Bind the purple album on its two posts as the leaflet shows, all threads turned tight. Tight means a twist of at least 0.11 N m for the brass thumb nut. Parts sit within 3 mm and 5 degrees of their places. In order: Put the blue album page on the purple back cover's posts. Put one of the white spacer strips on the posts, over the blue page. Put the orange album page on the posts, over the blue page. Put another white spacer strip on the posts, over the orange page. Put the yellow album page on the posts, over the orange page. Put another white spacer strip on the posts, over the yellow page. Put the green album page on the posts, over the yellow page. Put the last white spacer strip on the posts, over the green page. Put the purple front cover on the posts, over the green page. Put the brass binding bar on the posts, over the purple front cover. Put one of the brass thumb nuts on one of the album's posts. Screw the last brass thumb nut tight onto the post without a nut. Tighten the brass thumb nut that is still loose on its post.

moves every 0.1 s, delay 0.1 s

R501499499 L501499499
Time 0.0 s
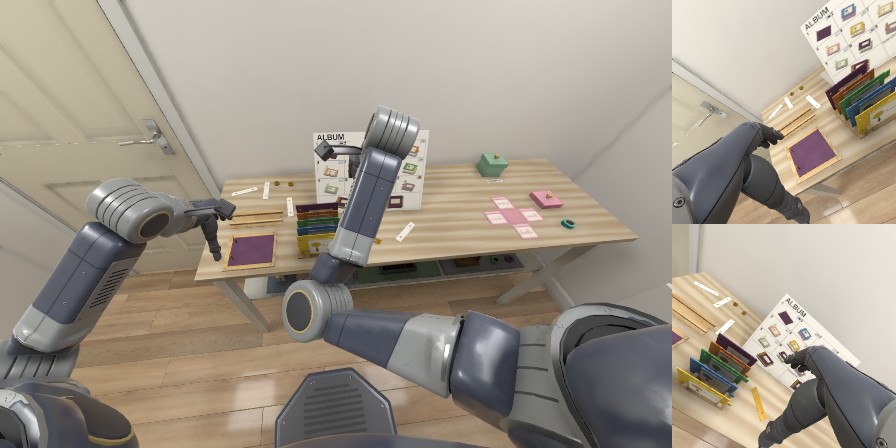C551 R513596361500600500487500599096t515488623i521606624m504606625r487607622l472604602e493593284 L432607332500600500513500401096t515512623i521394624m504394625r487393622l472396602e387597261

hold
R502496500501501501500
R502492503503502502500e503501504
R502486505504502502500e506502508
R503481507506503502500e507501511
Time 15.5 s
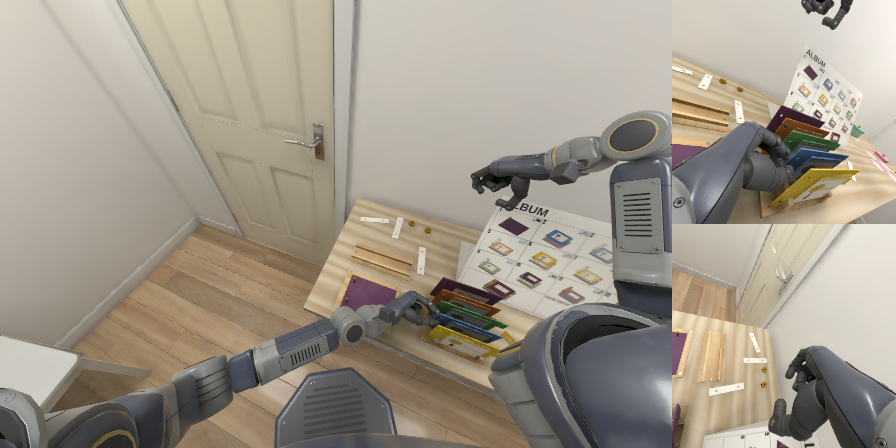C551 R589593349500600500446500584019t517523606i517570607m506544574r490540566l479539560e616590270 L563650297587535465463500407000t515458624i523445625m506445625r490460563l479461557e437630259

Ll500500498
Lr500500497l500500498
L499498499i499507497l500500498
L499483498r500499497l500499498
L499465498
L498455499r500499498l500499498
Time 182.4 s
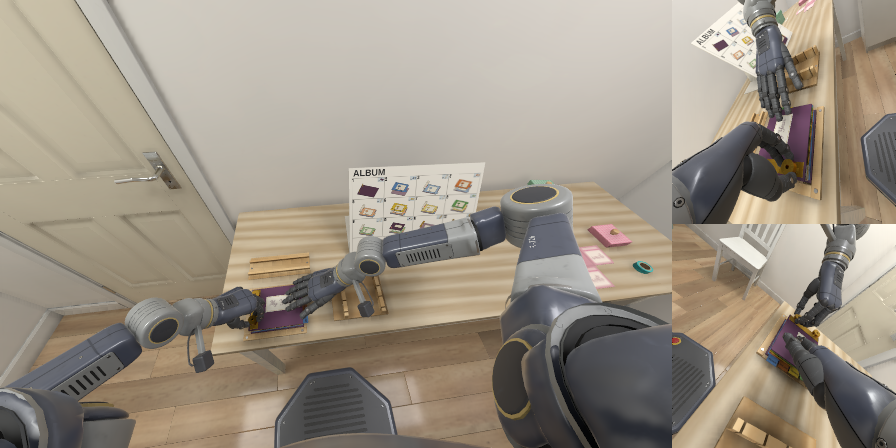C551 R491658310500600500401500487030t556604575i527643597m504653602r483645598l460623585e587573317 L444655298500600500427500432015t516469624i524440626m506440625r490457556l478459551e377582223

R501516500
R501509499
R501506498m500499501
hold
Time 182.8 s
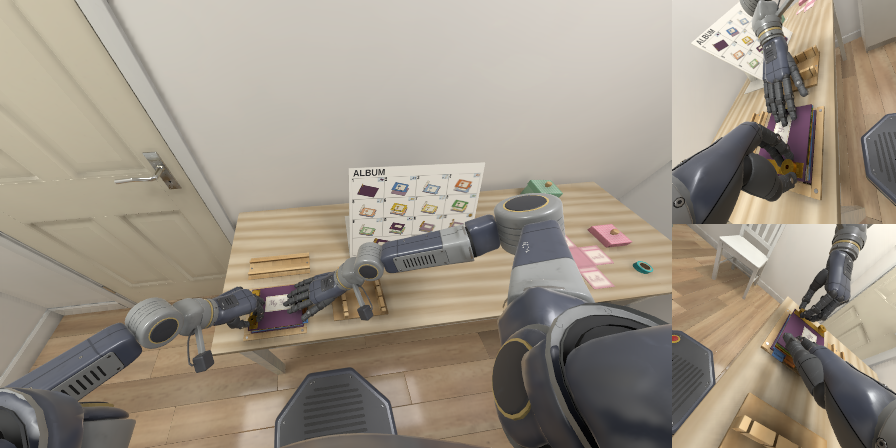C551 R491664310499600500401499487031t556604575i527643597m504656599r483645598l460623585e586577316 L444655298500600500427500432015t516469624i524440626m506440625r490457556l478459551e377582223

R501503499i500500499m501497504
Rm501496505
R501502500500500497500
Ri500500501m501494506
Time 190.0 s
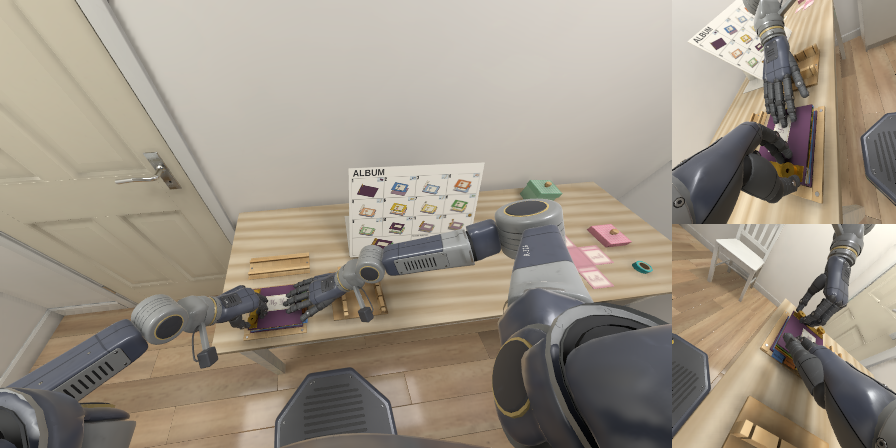C551 R490664310495600500401495488029t556604575i527643597m504653602r482645597l460623585e587579315 L443656301500600499427499432026t517475625i524435625m506435625r490460566l479461560e377584226

R505507499 L506500479t500499499
L524500470
Rm500484515 L524500483
L513500503
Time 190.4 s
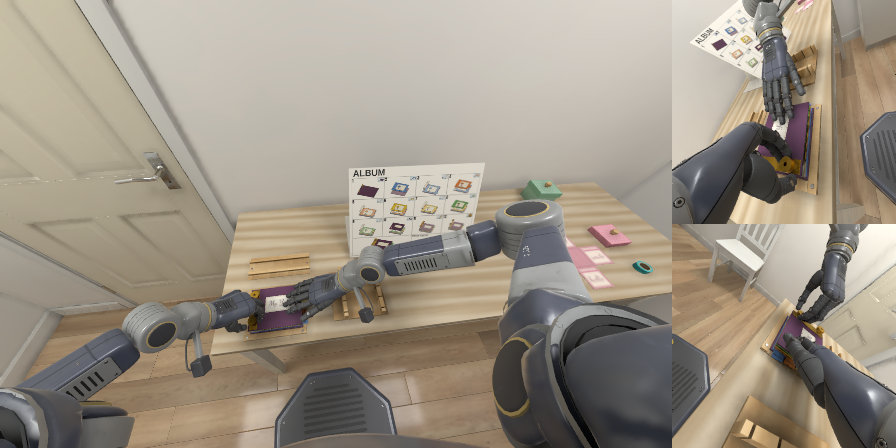C551 R490665310495600500401495487030t556604575i527643597m505654601r482645597l460623585e587579315 L445656295500600500427500432024t515472624i524434625m506432626r490460566l479461560e378584220

L494500520
L480500526
L478499515t498499500
Rm501483516 L486499498t496495500
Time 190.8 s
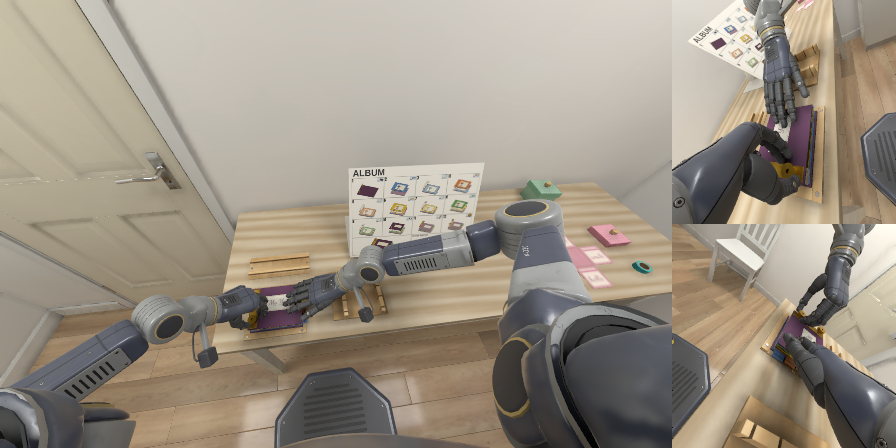C551 R490665310495600500401495488030t556604575i527643597m504654601r482645597l460623585e587579315 L443656301500600499427499432026t518476625i524435625m506435625r490460566l479461560e377584226

L506500479t499498500
L524500470
L524500483
Rm500482516 L513500503
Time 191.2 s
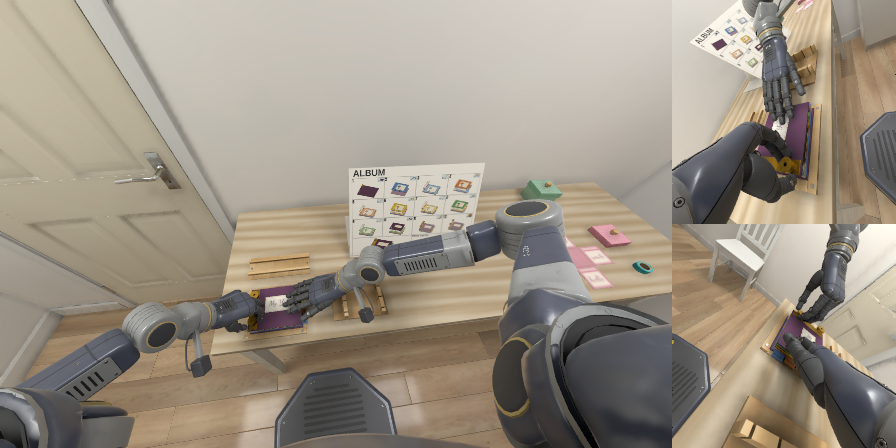C551 R490665310495600500401495487030t556604575i527643597m505654601r482645597l460623585e587579315 L446656294500600500427500432023t515471624i524434625m506433626r490460566l479461560e379585220

L495500520
L480500526e493493518
L477499515t498499500
Rm501483516 L486499498t496495499
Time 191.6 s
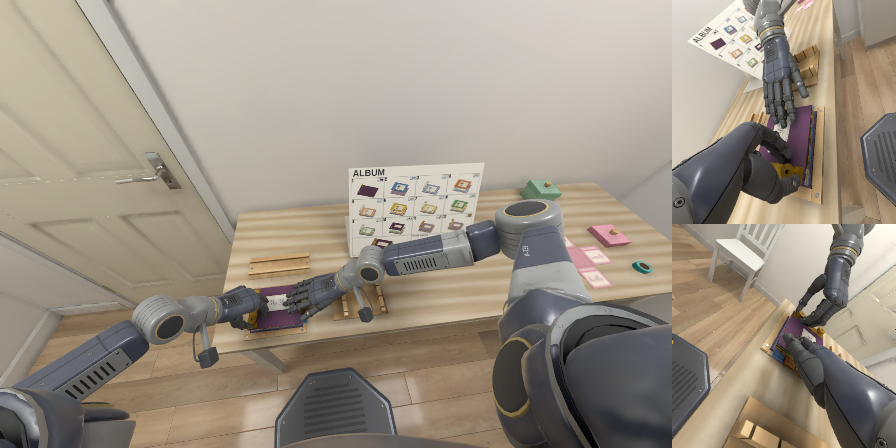C551 R490665310495600500401495487030t556604575i527643597m504653602r482645597l460623585e587579315 L443656301500600499427499432026t518476625i524435625m506435625r490460566l479461560e378585226

R505506500 L506500479t499499500
L523500469
Rm500482516 L520499477
Lt501500500
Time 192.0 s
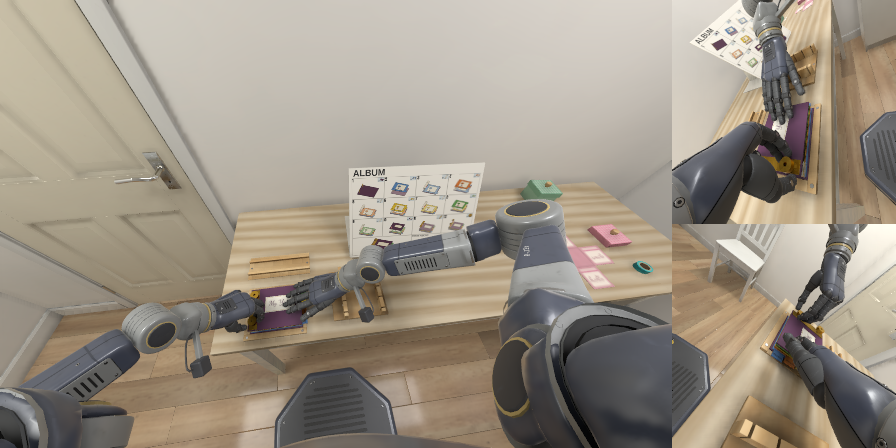C551 R490664310495600500401495487030t556604575i527643597m505654602r482645597l460623585e587579315 L444656295500600500427500432024t514472624i524434625m506431626r490460566l479461560e379584219

hold
hold
hold
hold
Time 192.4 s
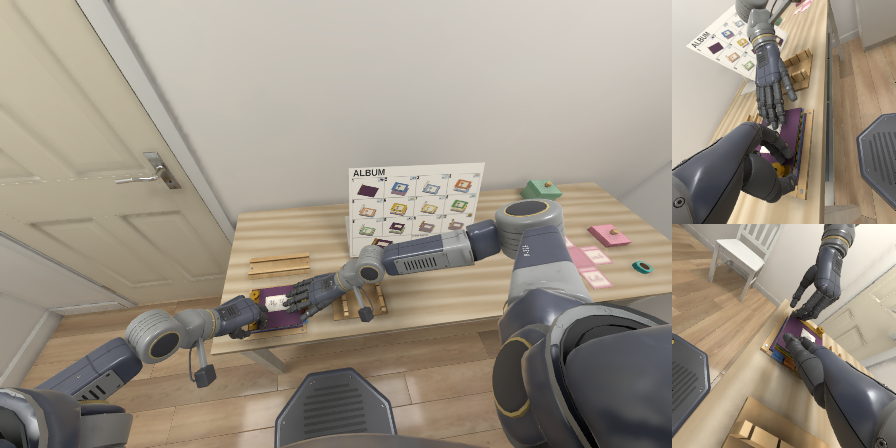C551 R490664310495600500401495487029t556604575i527643597m505653602r482645597l460623585e587579315 L446656293500600500427500432022t515472624i524435625m507435625r490460566l479461560e380585218

L505499505
Rm499483515 L506499513
L494500522
L480500525
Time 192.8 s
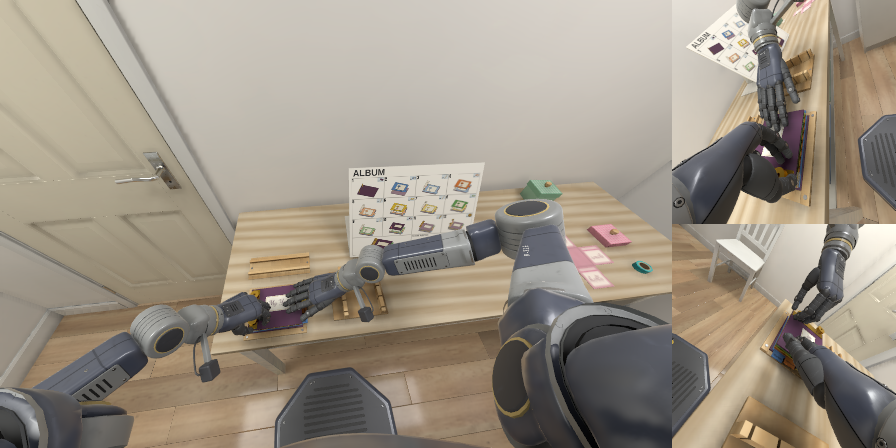C551 R490664310495600500401495487029t556604575i527643597m505653602r482645597l460623585e587579315 L448655296500600500427500432022t515472624i524435625m507435625r490460566l479461560e380587221

L478499514
L486499498t496495499
Rm500484515 L505500480
R505507499 L523500470t500499500
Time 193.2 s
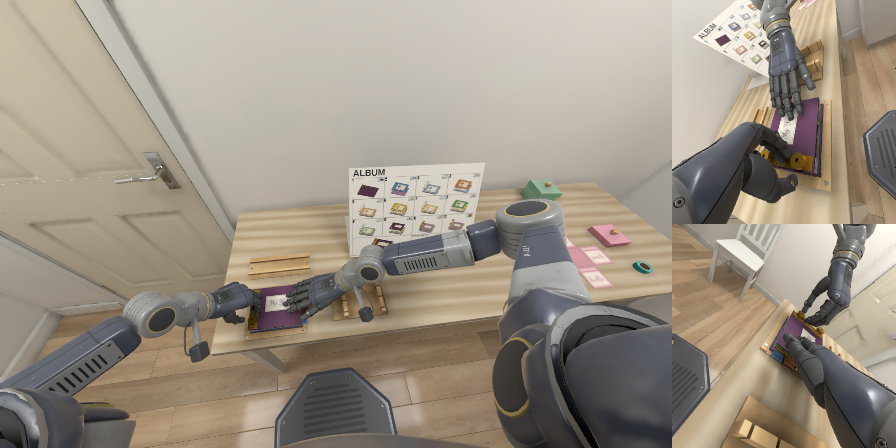C551 R490664310495600500401495487029t556604575i527643597m505653602r482645597l460623585e587579315 L440655301500600500427500432022t515472625i524435625m507435625r490460566l479461560e377583224

L524500482
L514500503
Rm500484514 L495500520
L479500526
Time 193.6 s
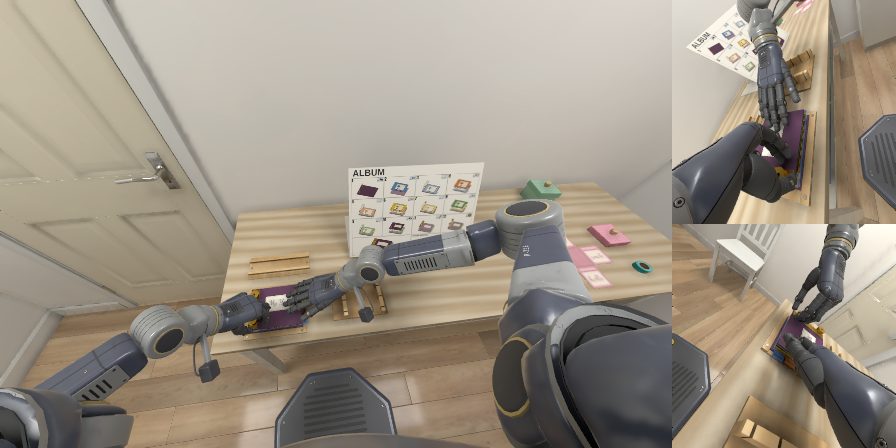C551 R490664310495600500401495487030t556604575i527643597m504654602r482645597l460623585e587579315 L447655296500600500427500432022t515471624i524435625m506435625r490460566l479461560e379587221

L477499515
R504508500 L486499499t495495499
L506500480
R505506499 L524500470
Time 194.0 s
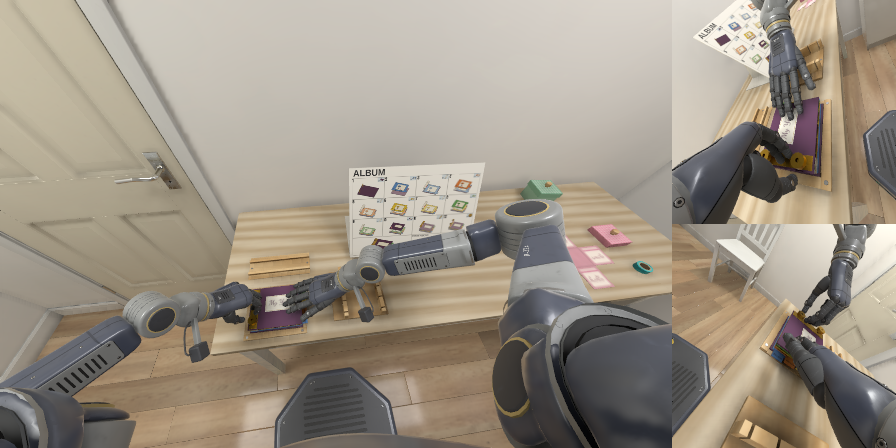C551 R490665310495600500401495487030t556604575i527643597m504654601r482645597l460623585e587579315 L440655301500600500427500432022t515472625i524435625m506435625r490460566l479461560e377583224

Rm500483515 L523499483t501500500
L513500503t501500500
R504507501 L495500520e498505517
Rm501483515 L480500526e494495517
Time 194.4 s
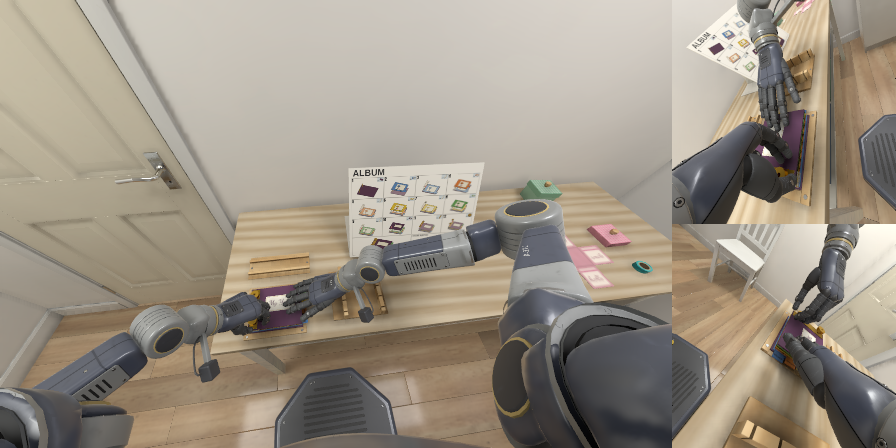C551 R490664310495600500401495487029t556604575i527643597m504653602r482645597l460623585e587579315 L447655297500600500427500432022t516471625i524435625m506435625r490460566l479461560e379588223

Rm501483516 L477500515t496500500
L484499500t492495499
L505500480
Rm500483516 L523500470t500499500
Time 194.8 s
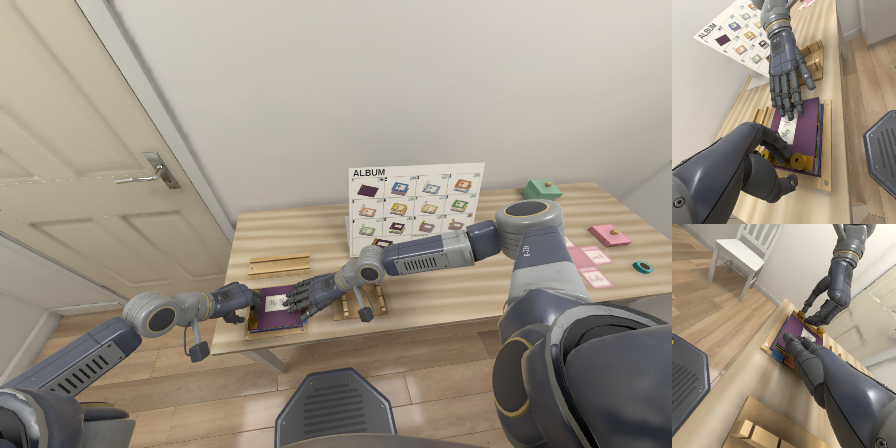C551 R490665310495600500401495487030t556604575i527643597m505654602r482645597l460623585e587579315 L440655301500600500427500432023t515472625i524435625m506435625r490460566l479461560e378584223

L524499483
L513499503
R504506501 L495500520
L480501526
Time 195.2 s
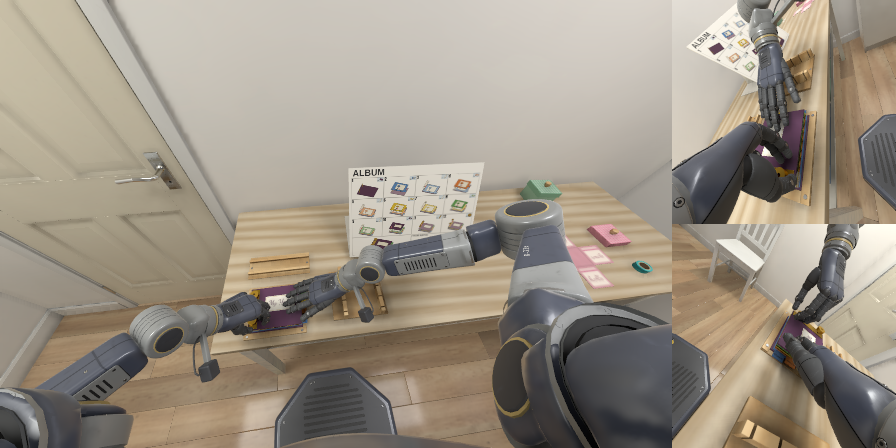C551 R490664310495600500401495487030t556604575i527643597m504654602r482645597l460623585e587579315 L447655296500600500427500432022t515471625i524435625m506435625r490460566l479461560e380588221

R504507500m501483515 L477500515
L485499499t495495498
L505500480t499499499
L523500470
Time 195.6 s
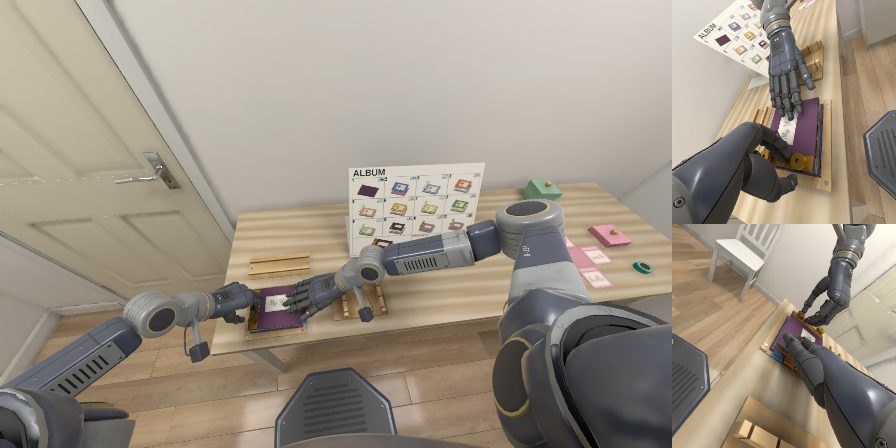C551 R490664310495600500401495487029t556604575i527643597m505653602r482645597l460623585e587579315 L440655301500600500427500432022t515472625i524435625m506435625r490460566l479461560e378584223

L524499483
L513499503
L495500520
R504508501 L480500526
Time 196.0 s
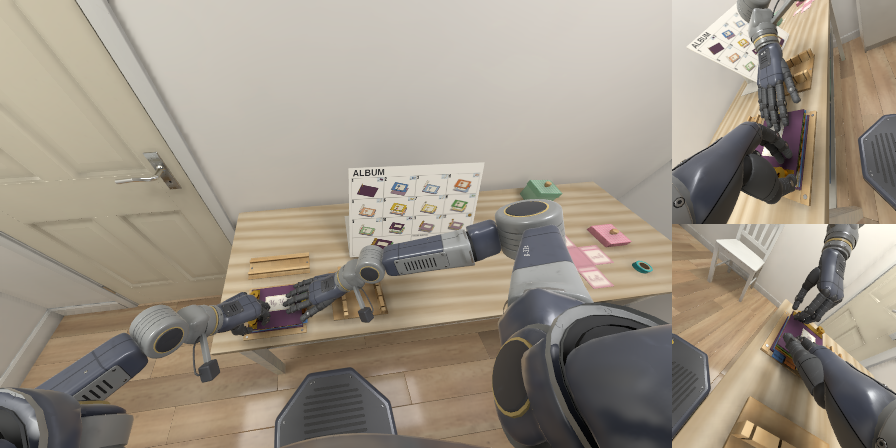C551 R490664310495600500401495487029t556604575i527643597m504653602r482645597l460623585e587579315 L447655296500600500427500432022t515472624i524435625m506435625r490460566l479461560e380588220

L477500515
R505508500 L486500498t497495499
Rm500484515 L506500480
L523499471t500499500e506503483
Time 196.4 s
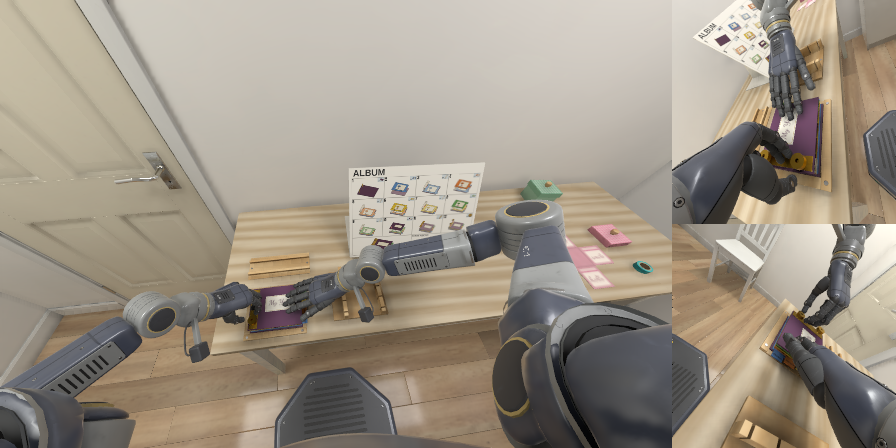C551 R490665310495600500401495487030t556604575i527643597m505653602r482645597l460623585e587579314 L440655301500600500427500432023t515472624i524435625m506435625r490460566l479461560e378584223

L523499483e502504499
L513500503e497504514
L495500520
L479500526
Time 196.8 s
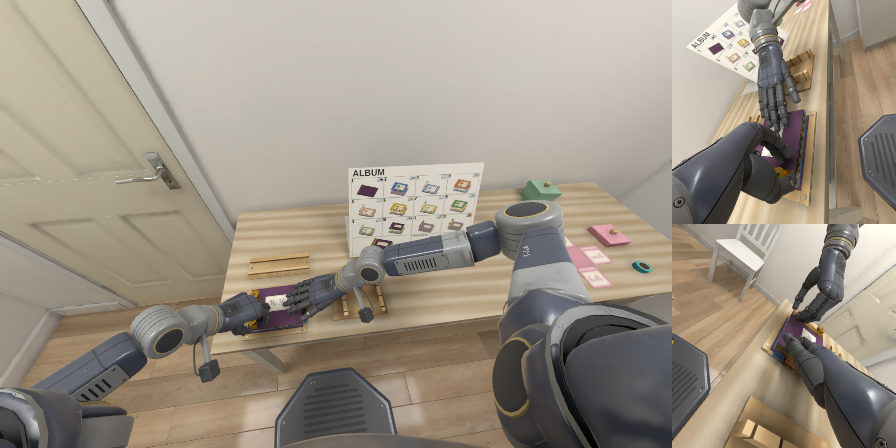C551 R490665310495600500401495487030t556604575i527643597m504654601r482645597l460623585e587580315 L447655296500600500427500432022t515471624i524435625m506435625r490460566l479461560e379586222

Rm501482516 L476500516
L485499500t494495499
L506500479t499499500
L524500470
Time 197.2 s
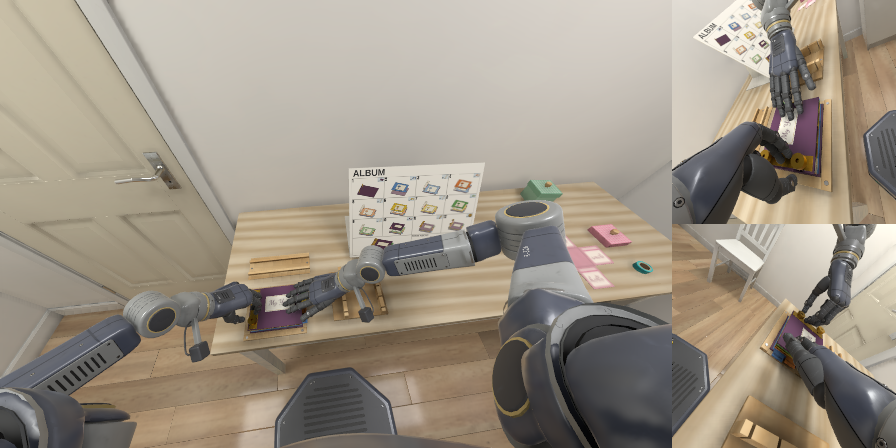C551 R490665310495600500401495487030t556604575i527643597m505654602r482645597l460623585e587579314 L440656301500600500427500432022t515472624i524435625m506435625r490460566l479461560e376581225

R505506499 L524499483
L512499503
L494500520
L480501526
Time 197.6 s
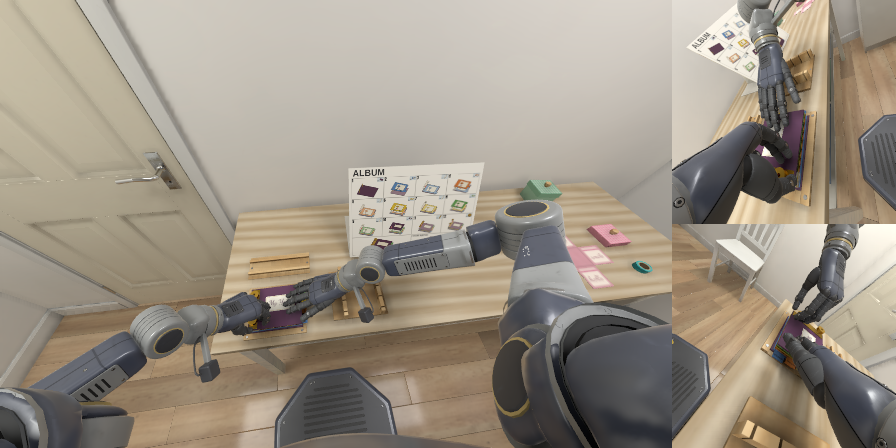C551 R490665310495600500401495487030t556604575i527643597m504653602r482645597l460623585e587579315 L447655296500600500427500432022t515472624i524435625m506435625r490460566l479461560e379586222

L478500516
L486499498t497495499
L506499479t500498500
R505507499 L523499470
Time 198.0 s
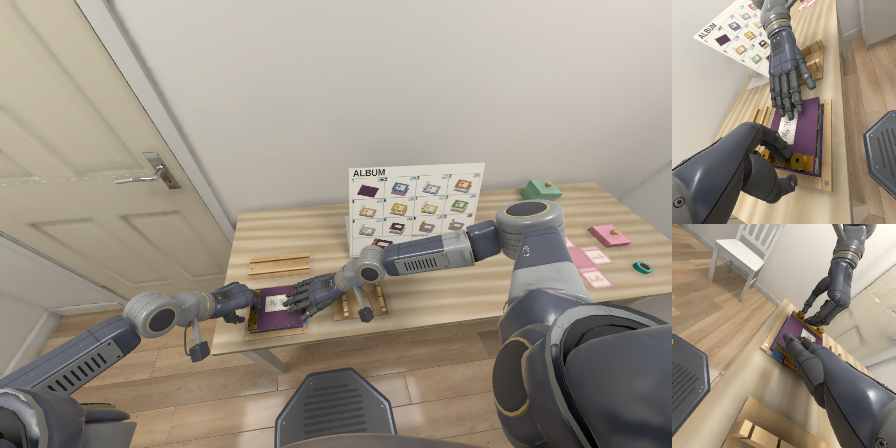C551 R490665310495600500401495487030t556604575i527643597m505653602r482645597l460623585e587579314 L440656301500600500427500432023t515472624i524435625m506435625r490460566l479461560e376581225

L521500481
L510500499
R504508501 L498500511
L490501513
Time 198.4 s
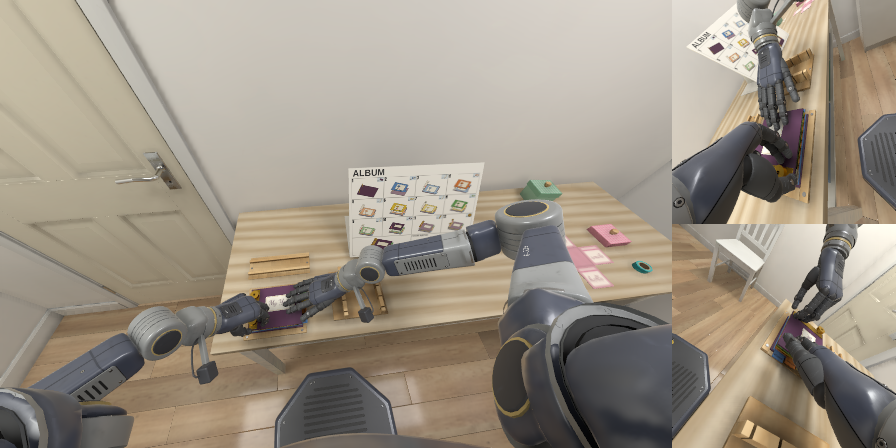C551 R490665310495600500401495487030t556604575i527643597m504653602r482645597l460623585e587579315 L447655295500600500427500432022t515471625i524435625m506435625r490460566l479461560e378585221

R505508500 L492500508
hold
Lt498499499
Rm500483516
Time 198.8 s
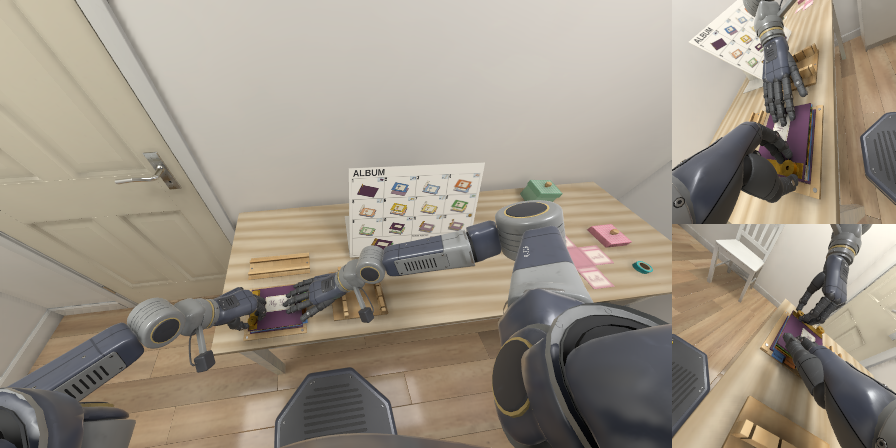C551 R490665310495600500401495487030t556604575i527643597m505653602r482645597l460623585e587580315 L444656298500600500426500432023t516473625i524435625m506435625r490460566l479461560e377583224

Lt498498499
hold
R504507500 L501500500
L501501500
Rm500482516 Lt500497499
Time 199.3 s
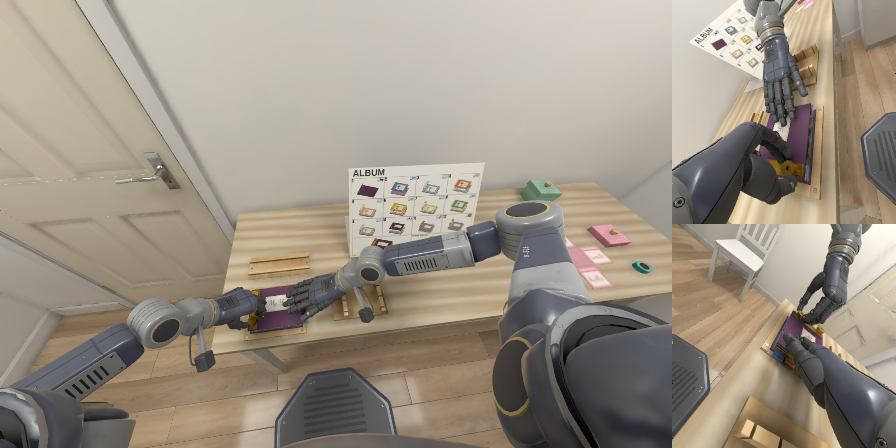C551 R490665310495600500401495487030t556604575i527643597m504654601r482645597l460623585e587580315 L444656298500600500427500432024t514473624i524435625m506435625r490460566l479461560e377583224

Rm500482516 L500500500
Lt501496500
R505507500m500482516
L503500494t501496500
L507499484
L510499486
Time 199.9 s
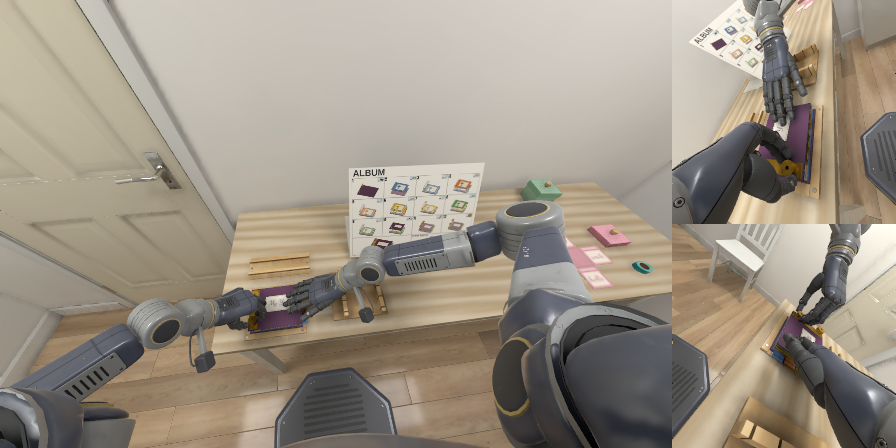C551 R490665310495600500401495487030t556604575i527643597m504653602r482645597l460623585e587580315 L444656297500600500427500432022t515472625i524435625m506435625r490460566l479461560e378583223

R505507500 L509499499t500501500
L501500514t500502500e500508512
R504507501 L485501525e495498519
L478500521t499501500
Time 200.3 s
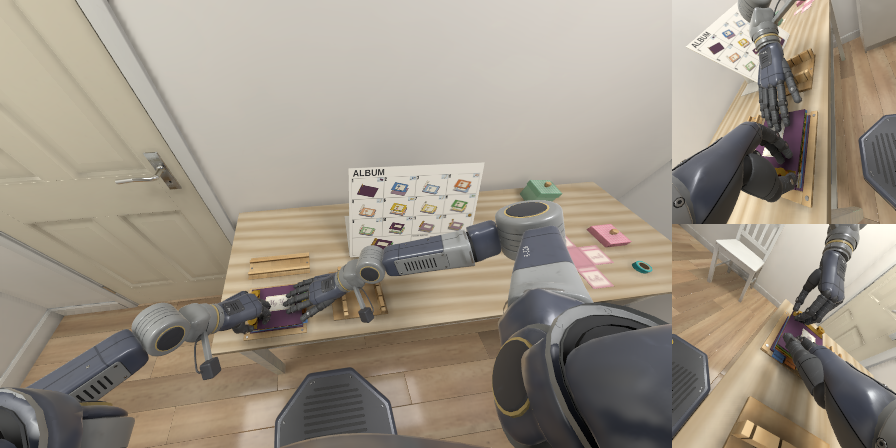C551 R490665310495600500401495487029t556604575i527643597m504653602r482645597l460623585e587580315 L447656297500600500427500432021t516471624i524435625m506435625r490460566l479461560e379586223

L479499508t495497499
Rm501483515 L494500488
R505506499 L516500472
L526499475
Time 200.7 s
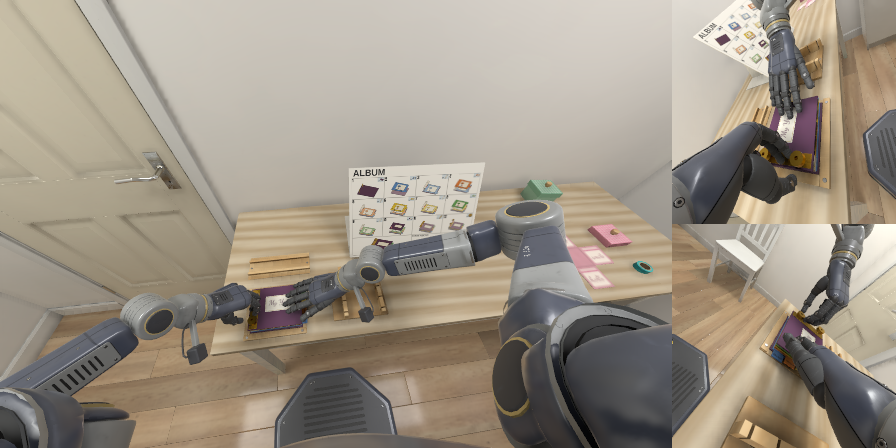C551 R490664310495600500401495487029t556604575i527643597m505653602r482645597l460623585e587579314 L440656300500600500427500432023t515472624i524433625m506435625r490460566l479461560e377582223

L520499493
L503500513
L485500526
L478500521
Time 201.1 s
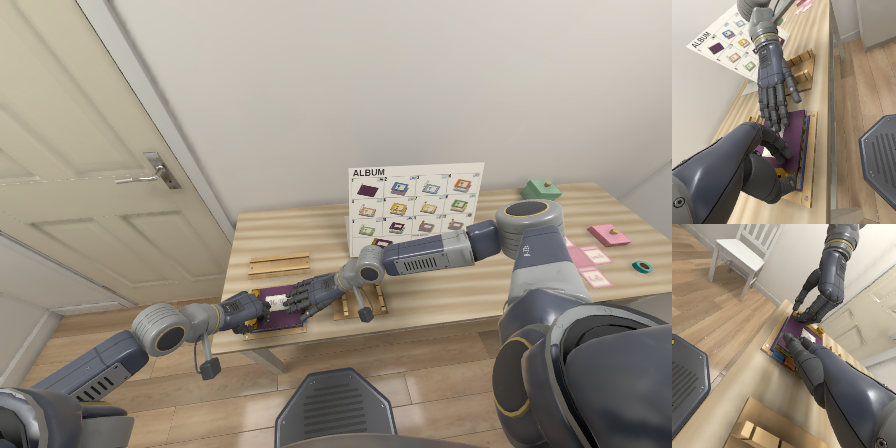C551 R490664310495600500401495487029t556604575i527643597m504653602r482645597l460623585e587579315 L447655297500600500427500432022t515472624i524435625m506435625r490460566l479461560e379586223

Rm501484514 L481499507
L495500488t500498500
L516500472
L525499475
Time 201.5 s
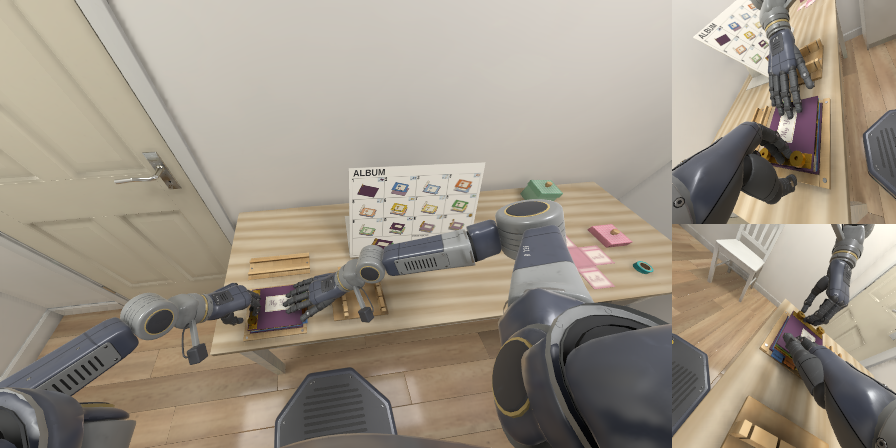C551 R490664310495600500401495487029t556604575i527643597m505653602r482645597l460623585e587579314 L440655300500600500427500432023t515472624i524433625m506435625r490460566l479461560e377582223

L520499493
L504500513
Rm501485515 L486500526
L478500521e494491512
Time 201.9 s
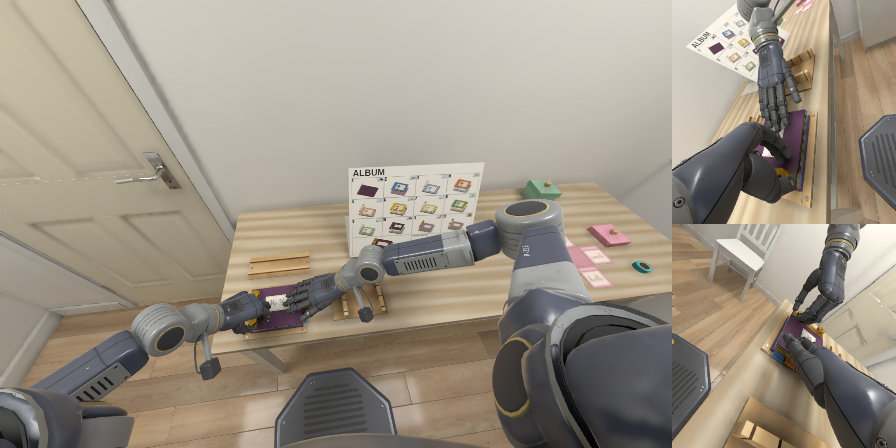C551 R490664310495600500401495487029t556604575i527643597m504653602r482645597l460623585e587579315 L447655297500600500427500432022t515472624i524435625m506435625r490460566l479461560e379586223

L480499507t496496499
Rm501484515 L495500488
Rm500483515 L516500472
L524500474
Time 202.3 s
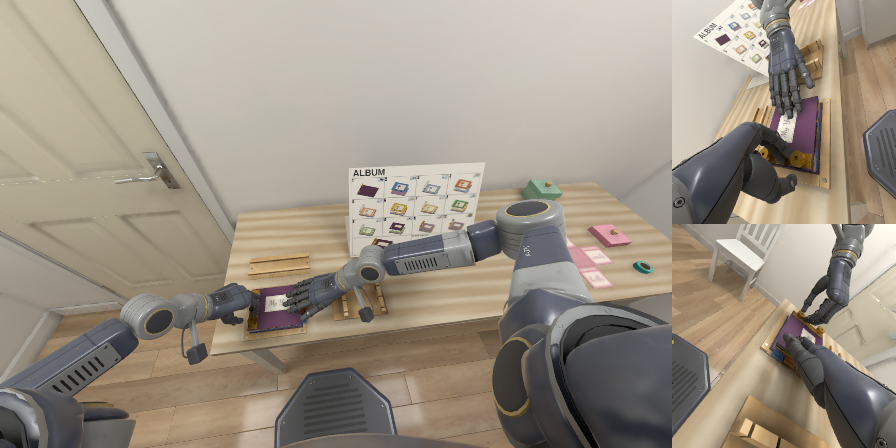C551 R490664310495600500401495487030t556604575i527643597m505654602r482645597l460623585e587579314 L440655300500600500427500432023t515472624i524433625m506435625r490460566l479461560e377583222

Rm500484514 L516499491
L503499506
L493501513
L490501511
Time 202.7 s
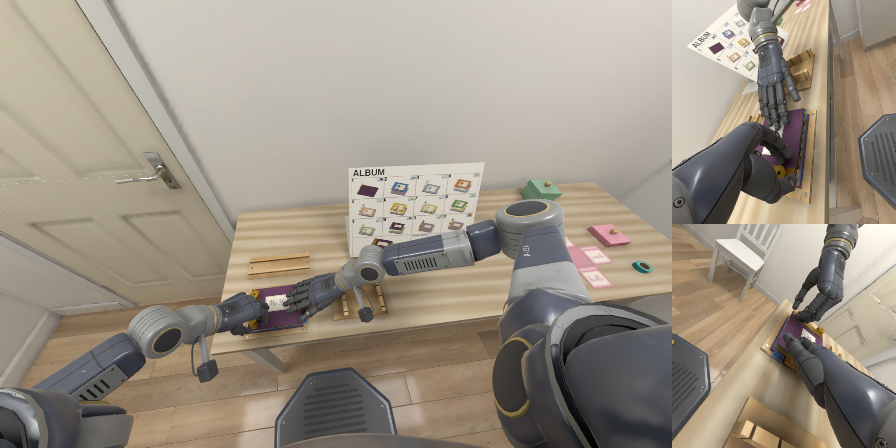C551 R490664310495600500401495487030t556604575i527643597m504653602r482645597l460623585e587579315 L446655296500600500427500432022t515472624i524435625m506435625r490460566l479461560e379586221

L495500505
Lt500499500
Rm500485514
Rm500485514
